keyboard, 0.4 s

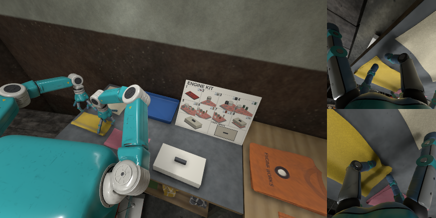R -336 766 601, 0 100 1, 93 0 -36, 36, tips 0 -25 123, 96 0 108, 0 25 123, -96 0 108. L -520 760 707, 4 97 -26, 34 23 91, 24, tips 0 19 123, 97 0 108, 0 -19 123, -95 0 110. Base. Camera 782, 2 72 69, 100 -3 0

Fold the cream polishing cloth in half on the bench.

R> r8 L> d1 r12 w3 i3 j1 x1
